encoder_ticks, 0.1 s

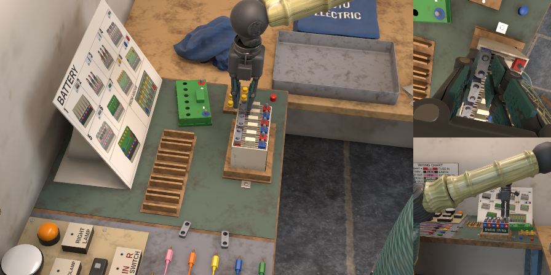R joints 128 56 52 114 -74 -77 -65, 666 -304 141, 0 -1 -100, -91 -42 0, 20. Torso joints 605. Camera 124 715 1133, 38 -60 -70, -83 -55 2
3505,2684,2636,3346,1211,1166,1304,20,605

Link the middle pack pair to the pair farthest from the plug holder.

3514,2674,2645,3347,1225,1157,1318,32,605
